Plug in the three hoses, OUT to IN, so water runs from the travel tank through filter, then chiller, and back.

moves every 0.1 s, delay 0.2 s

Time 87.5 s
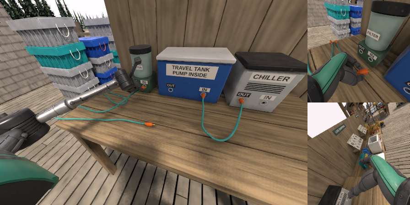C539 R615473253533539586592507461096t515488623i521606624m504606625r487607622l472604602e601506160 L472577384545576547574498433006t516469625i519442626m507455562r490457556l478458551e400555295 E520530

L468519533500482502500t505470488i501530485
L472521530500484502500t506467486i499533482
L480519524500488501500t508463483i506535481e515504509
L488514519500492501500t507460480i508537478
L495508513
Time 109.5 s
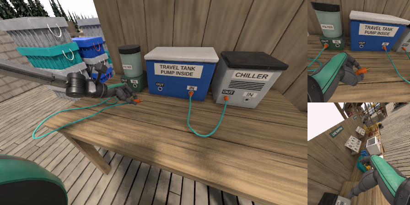C539 R615473253534539586592506461096t515488623i521606624m504606625r487607622l472604602e602506160 L474571343565575492489500401005t517467624i516439625m507454562r489457556l478458551e402484267 E520530

B500442482
B501439481
B501437480
Lt501482494i502518493 B501436480
Lt502478492i503521491 B500435479
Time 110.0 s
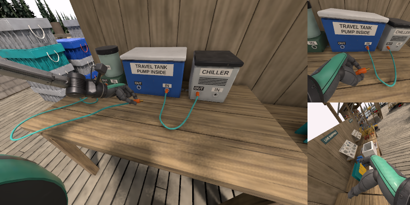C539 R615473253534539586592507461096t515488623i521606624m504606625r487607622l472604602e602506160 L474571343565575493489500401005t517467624i516439625m507454562r489457556l478458551e402484267 E520530

Lt503479493i503520492 B501434480
Lt503484495i503515494 B501435480
Lt501484495 B501438481
B500441481
B500444482
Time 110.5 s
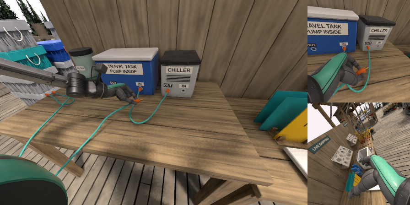C539 R615473253533539586592507461096t515488623i521606624m504606625r487607622l472604602e601506160 L474570343565575493489500401005t518467624i516439625m507454562r489457556l478458551e402484268 E520530

B501447483
B501452485
B501457487
B501463489
B501470490
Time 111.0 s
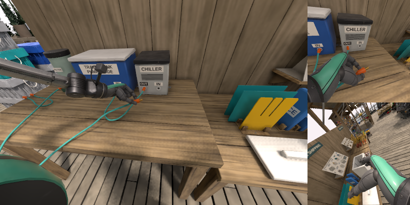C539 R615473252533539586592507461096t515488623i521606624m504606625r487607622l472604602e601506161 L474570343565576493489500401006t518468624i516439624m507454562r489457556l478458551e402484268 E520530

B500477492
B500483495
B500490497
hold
hold
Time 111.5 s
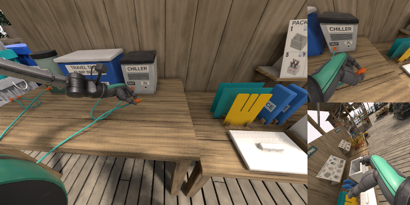C539 R615473253533539586592507461096t515488623i521606624m504606625r487607622l472604602e601506160 L474570343565576493489500401006t518468624i516439624m507454562r489457556l478458551e402484268 E520530

hold
hold
hold
hold
hold
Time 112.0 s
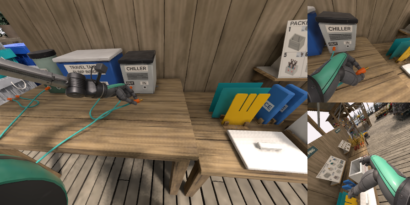C539 R615473253533539586592507461096t515488623i521606624m504606625r487607622l472604602e602506160 L474571343565575493489500401006t518468624i516439624m507454562r489457556l478458551e402484267 E520530

hold
hold
Le495504499
Le490508499
Le489509499
